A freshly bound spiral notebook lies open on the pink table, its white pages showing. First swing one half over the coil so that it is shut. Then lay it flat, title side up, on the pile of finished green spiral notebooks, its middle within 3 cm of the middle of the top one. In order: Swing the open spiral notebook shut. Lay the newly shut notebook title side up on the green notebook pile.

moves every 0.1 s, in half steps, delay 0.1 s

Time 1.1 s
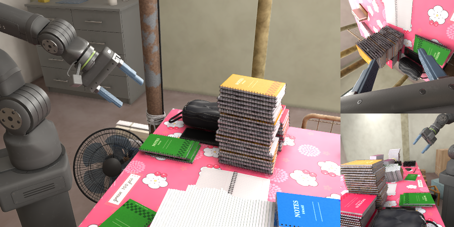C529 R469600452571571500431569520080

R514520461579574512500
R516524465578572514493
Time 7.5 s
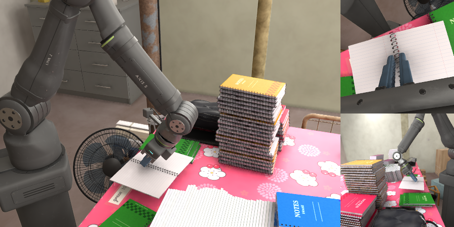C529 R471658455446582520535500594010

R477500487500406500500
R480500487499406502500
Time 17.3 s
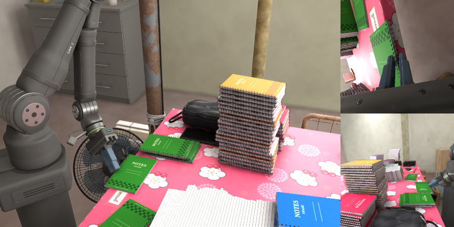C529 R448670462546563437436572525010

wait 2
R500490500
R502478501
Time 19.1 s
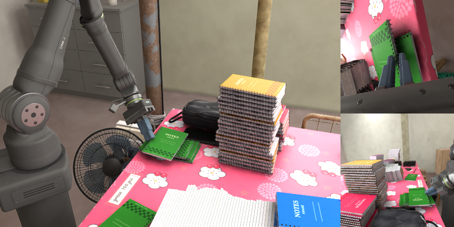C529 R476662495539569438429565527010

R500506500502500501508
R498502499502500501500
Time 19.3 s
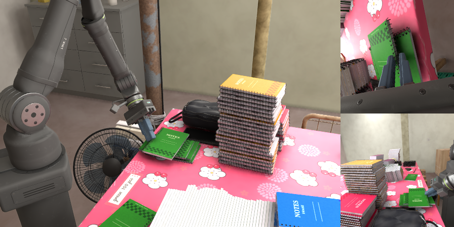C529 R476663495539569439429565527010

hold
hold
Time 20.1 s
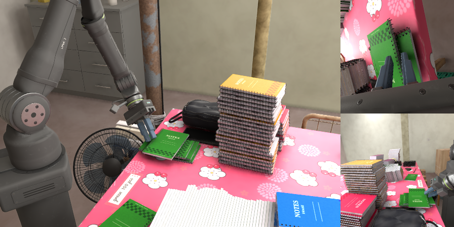C529 R475662495539569439429564528018

R465452512500500500540
R455440516500500500540
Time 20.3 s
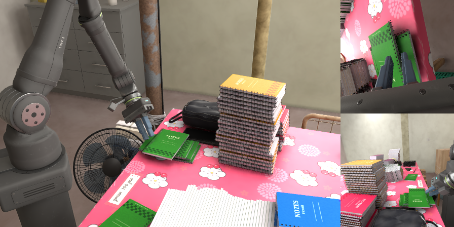C529 R474660495539569439429564528018

R454436517500500500540
R460446516500500500540
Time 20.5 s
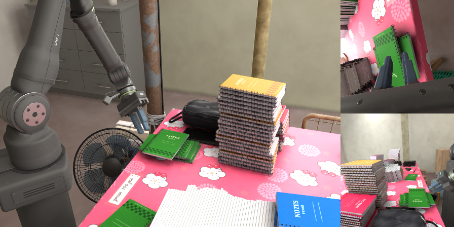C529 R468652498539569439429564528042

R471460511500500500527
R484478506
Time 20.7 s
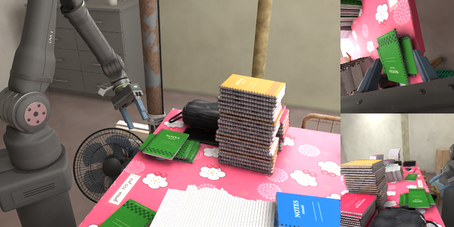C529 R465648499539569440429564528071

hold
hold
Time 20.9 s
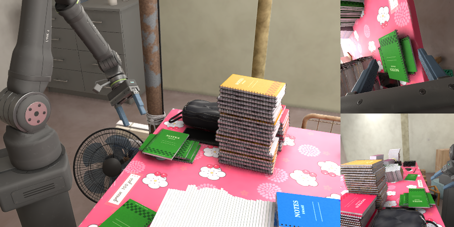C529 R463645500539570440429564528080

hold
hold
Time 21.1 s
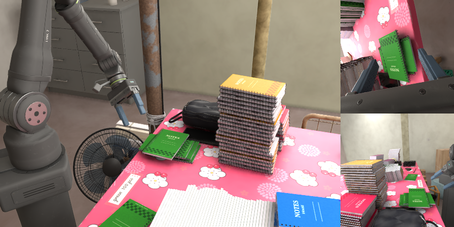C529 R463645500539569440429564528080

hold
hold
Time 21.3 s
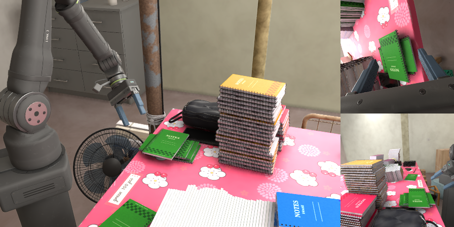C529 R463645500539569440429564528080

hold
hold
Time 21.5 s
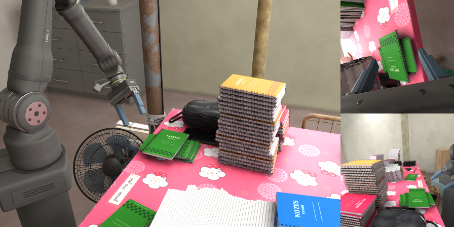C529 R463645500539569439429564528080

hold
hold
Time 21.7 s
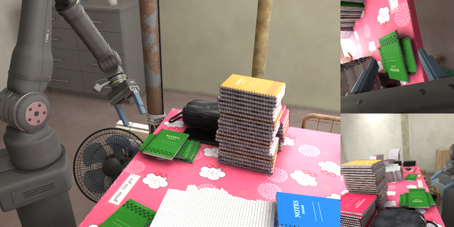C529 R463645500539569439429564528080

done
